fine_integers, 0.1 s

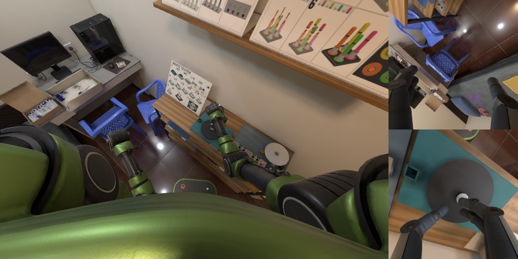R 562 -124 113, 5 7 -100, 1 100 7, 20, tips 0 -18 144, 12 18 146, -12 19 146. L 326 462 215, 42 39 -82, -90 5 -44, 126, tips 0 75 145, 12 -74 147, -12 -74 147. Base. Camera 95 7 981, 44 4 -90, 8 -100 0
56151,-12424,11264,174,30921,1144,1952,0,-1817,14398,1151,1796,14606,-1151,1894,14577,32641,46223,21469,-18285,17536,-515,12610,0,7516,14544,1152,-7405,14655,-1151,-7404,14655,0,0,0

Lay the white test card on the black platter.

55361,-17120,11304,6785,28994,2401,1570,0,-1635,14561,1151,1497,14634,-1151,1594,14654,32668,46195,21472,-18284,17535,-507,12610,0,7519,14542,1151,-7410,14652,-1151,-7410,14652,-1,-5,5
